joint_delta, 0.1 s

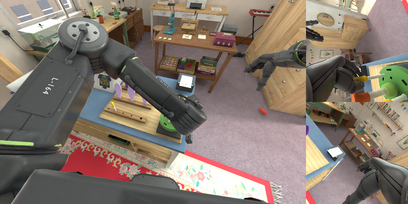R joints -9 123 17 120 -86 50 -134, 476 -310 331, 0 0 -100, 100 0 0, 81, tips 13 -10 103, 18 89 104, 3 90 105, -11 90 102, -24 88 86. L joints 106 2 -109 122 42 -81 60, 415 -96 203, 54 32 -78, -52 86 -1, 10, tips 13 -27 104, 20 -50 105, 5 -51 106, -8 -34 52, -18 -33 47. Torso joints 735. Base. Head 7 52. Camera 128 6 588, 61 8 -79, 12 -99 0

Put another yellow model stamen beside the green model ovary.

R500499499500500500499500 L511493471514498497546490t500496499i500503499m500502499r500500501l500500500 B500500500
